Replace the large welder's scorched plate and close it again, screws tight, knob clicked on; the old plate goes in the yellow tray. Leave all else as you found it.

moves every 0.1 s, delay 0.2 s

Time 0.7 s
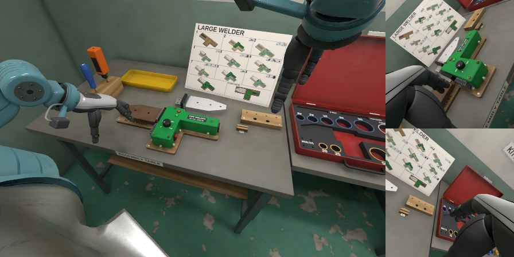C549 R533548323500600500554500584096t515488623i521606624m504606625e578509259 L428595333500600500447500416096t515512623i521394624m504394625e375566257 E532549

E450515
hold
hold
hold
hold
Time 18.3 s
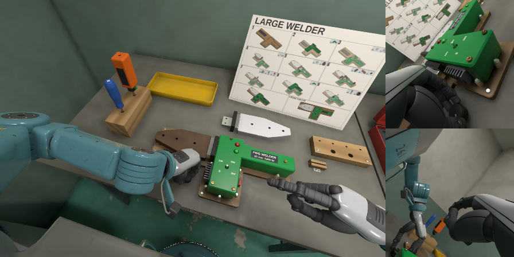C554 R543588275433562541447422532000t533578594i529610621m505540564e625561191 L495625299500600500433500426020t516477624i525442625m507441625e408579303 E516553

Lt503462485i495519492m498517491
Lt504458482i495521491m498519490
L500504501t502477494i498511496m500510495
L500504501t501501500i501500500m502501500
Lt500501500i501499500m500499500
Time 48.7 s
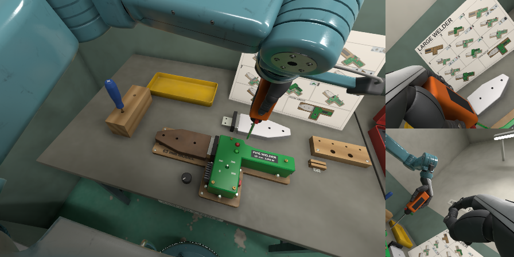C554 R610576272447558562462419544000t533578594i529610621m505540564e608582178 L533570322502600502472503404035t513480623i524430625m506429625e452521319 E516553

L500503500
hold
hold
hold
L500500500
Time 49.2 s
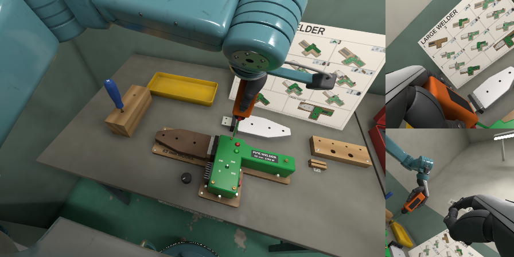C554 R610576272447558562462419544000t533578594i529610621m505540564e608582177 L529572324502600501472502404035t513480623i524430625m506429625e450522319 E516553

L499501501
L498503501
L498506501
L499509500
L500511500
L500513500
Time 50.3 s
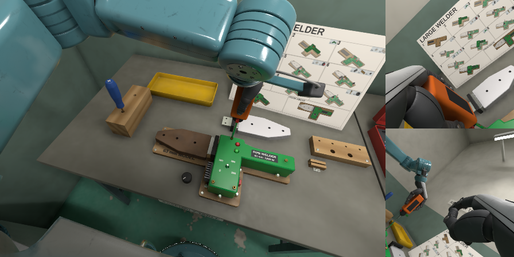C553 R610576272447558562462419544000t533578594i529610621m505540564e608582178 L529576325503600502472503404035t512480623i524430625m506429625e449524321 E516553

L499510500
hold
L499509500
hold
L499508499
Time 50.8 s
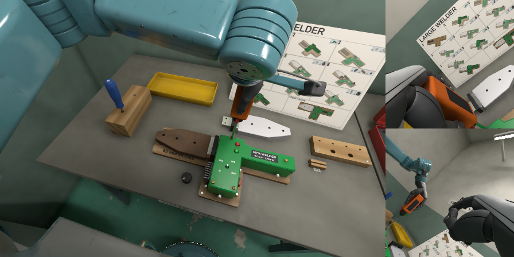C554 R610576272447558562462419544000t533578594i529610621m505540564e608582178 L528575325503600502472502404035t512480623i524430625m506429625e449524320 E516553

hold
L500509500
hold
hold
hold
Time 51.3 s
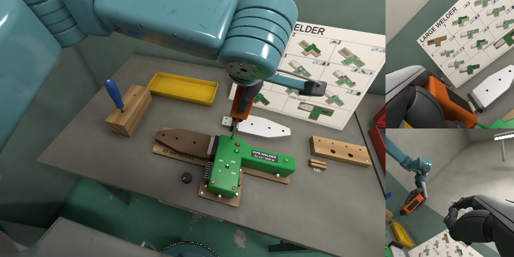C554 R610576272447558562462419544000t533578594i529610621m505540564e608582178 L528575325503600502472503404035t512480623i524430625m506429625e449524320 E516553

L499509500
hold
hold
hold
L499509500
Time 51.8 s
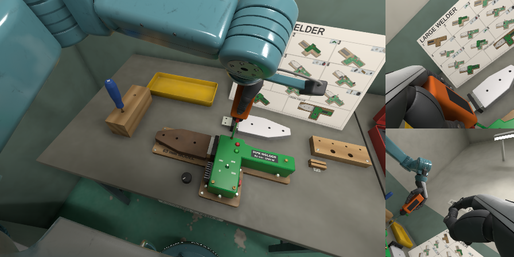C554 R610576272447558562462419544000t533578594i529610621m505540564e608582178 L528575325503600502472502404035t512480623i524430625m506429625e449524320 E516553

hold
hold
hold
L499509500
hold
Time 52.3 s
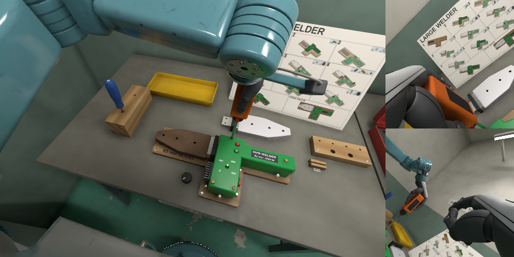C554 R610576272447558562462419544000t533578594i529610621m505540564e608582178 L528575325503600502472502404035t512480623i524430625m506429625e449524320 E516553

hold
L500509499
hold
hold
L499509500
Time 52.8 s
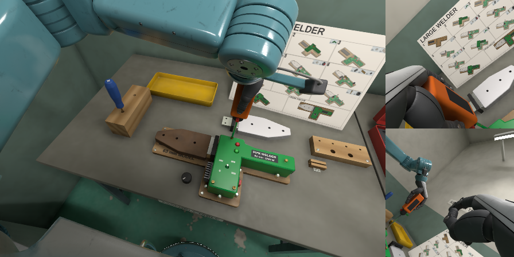C554 R610576272447558562462419544000t533578594i529610621m505540564e608582178 L528575324503600502472503404035t512480623i524430625m506429625e449524320 E516553

hold
hold
hold
hold
hold
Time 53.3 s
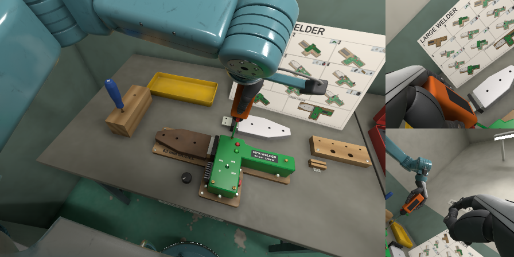C554 R610576272447558562462419544000t533578594i529610621m505540564e608582178 L528575324503600502472503404035t512480623i524430625m506429625e449524320 E516553

hold
hold
hold
hold
hold
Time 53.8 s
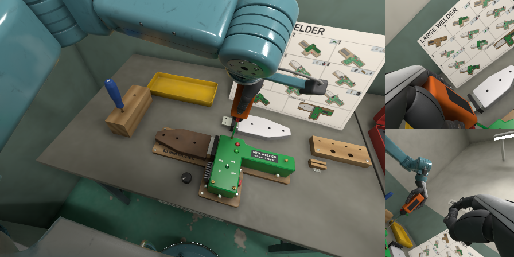C554 R610576272447558562462419544000t533578594i529610621m505540564e608582178 L528575324503600502472503404035t512480623i524430625m506429625e449524320 E516553

hold
hold
L499503500
L499498500
L498496502
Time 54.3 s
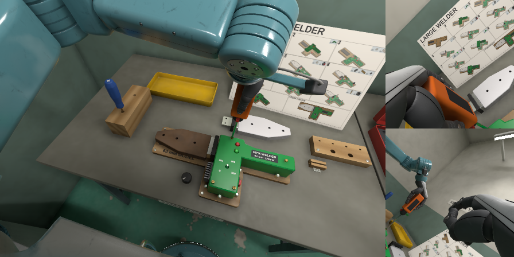C554 R610576272447558562462419544000t533578594i529610621m505540564e608582178 L528574324503600502472502404035t512480623i524430625m506429625e449524320 E516553

L495494503
L493492504
L489491506
L479491511501505500500
L467491518501511500500
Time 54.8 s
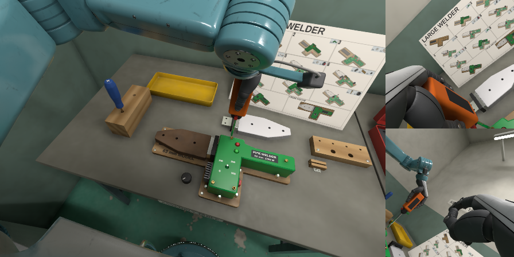C554 R610575272447558562462419544000t533578594i529610621m505540564e608582177 L526572326502600501472502404035t513480623i524430625m506429626e445522320 E516553

L454491526500516500500e434504495
L445490530499521500500e423508487
L441489531500525500500e423512479
L441491532500526500500e433517475
L441492533501528500500e445517473
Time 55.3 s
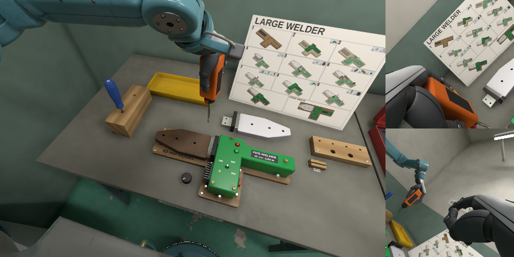C554 R610576272447558562462419544000t533578594i529610621m505540564e608582178 L503567338503600501447502415035t513480623i524430625m506429626e411526315 E516553

L441492533501530500500e460513476
L441494533501531500500e473512482
L443496532501532500500e487510491
L446499530501533501500e500507501
L449501528501534501500e512504510
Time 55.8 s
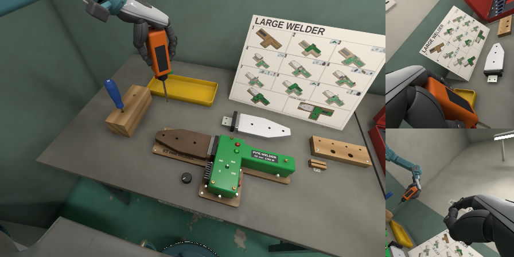C554 R610575272447558562462419544000t533578594i529610621m505540564e608582178 L471563356504600500411503455035t513480623i524430625m506429626e391534304 E516553

L455506525501534501500e522503517
L463510521501532501500e529501520
L477515512500525501500e527502517
L491517505500516501500e518504510
L498512501500508501500t505457483i497521493
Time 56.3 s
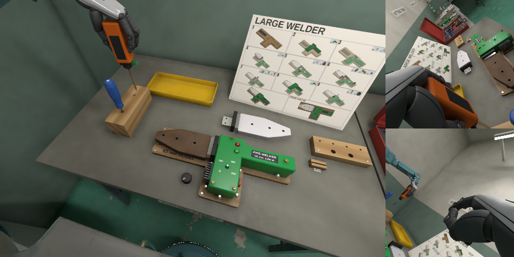C554 R610575272447558562462419544000t533578594i529610621m505540564e608582177 L447567369505600499401505512035t513480623i524430625m506429626e401536311 E516553

hold
hold
hold
L501499500500500501500
hold
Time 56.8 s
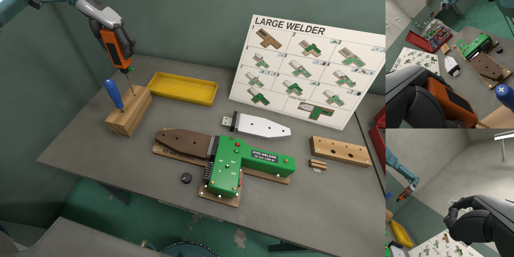C554 R610576272447558562462419544000t533578594i529610621m505540564e608582177 L445571370504600498403504522035t513480623i523430625m506429626e404537313 E516553

L500501499502501501500
L500504499503502501500
L500506500
L500508500
L500511500
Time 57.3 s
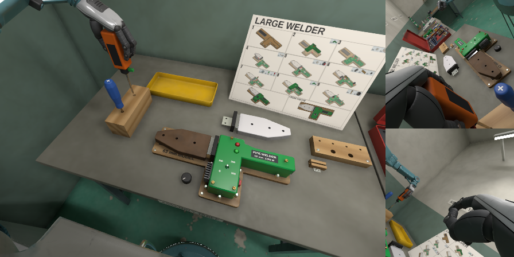C554 R610576272447558562462419544000t533578594i529610621m505540564e608582178 L445572370502600501403502524035t513480623i523430625m506429626e403537313 E516553

L500514500
L500518500
L500522499
L500522499
L500520500t504457483
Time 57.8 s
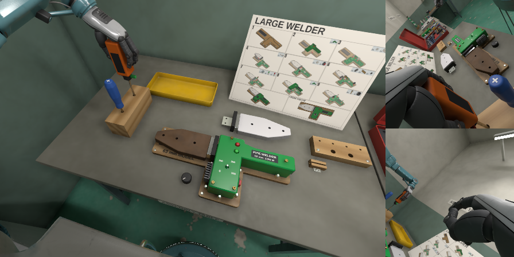C554 R610576272447558562462419544000t533578594i529610621m505540564e608582177 L445581370502600501403502524035t513480623i523430625m506429626e402542312 E516553

L500516500
L500511500
L500505500
hold
hold
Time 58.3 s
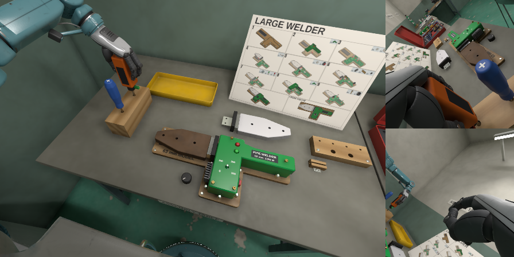C554 R610576272447558562462419544000t533578594i529610621m505540564e608582177 L445590370502600500403502524035t511480623i523430625m506429626e402545312 E516553

L500501500t503475494i499512497m500513495
Lt500498500i500501500m500501500
Lt500501500i500499500m500499500
Lt500501500i500498500m500499500
Lt500501500i500498500m500499500
Lt500502500i500498500m500498500
Lt501507500i500493500m500492499
Lt503512500i500487500m500486499
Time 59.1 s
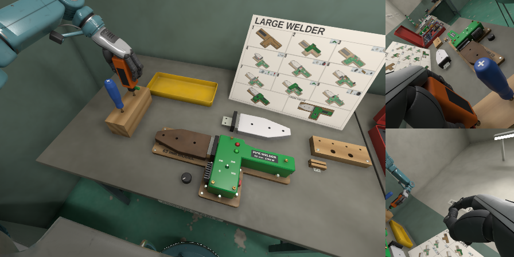C554 R610576272447558562462419544000t533578594i529610621m505540564e608582178 L445590370503600501403502524041t511483623i523427625m506426626e402545312 E516553

Lm500489499
Lt502505501m500494500
hold
Rt500499501
Rt499487515i499499501m500498510 Lt501499500
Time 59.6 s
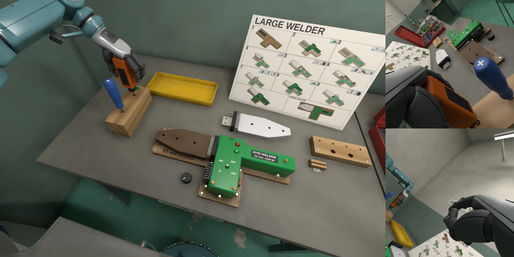C554 R610576272447558562462419544000t533578594i529610621m505540564e608582178 L445590370502600501403502524066t514494624i523414625m506413625e402545312 E516553

Rt494459529i497498502m500506534
Rt489432529i496497503m500536556
Rt487432516i496497502m501559548
Rt487446501m501554525
Rm501536505
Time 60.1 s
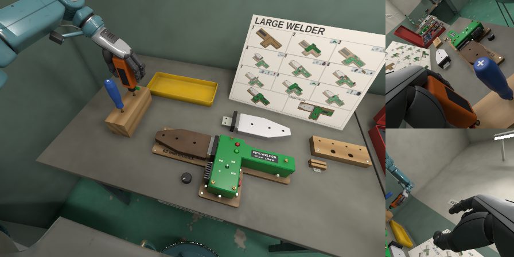C554 R610576272447558562462419544056t524517627i525607624m505569620e608582178 L445590370502600501403502524065t515493624i523414625m506413625e402545312 E516553

Rm501517499
Rm501508499
Rm500503500
hold
R495502506498501500500t500504501i500491501m500493500 L500494500t500505500i500495500m500496500
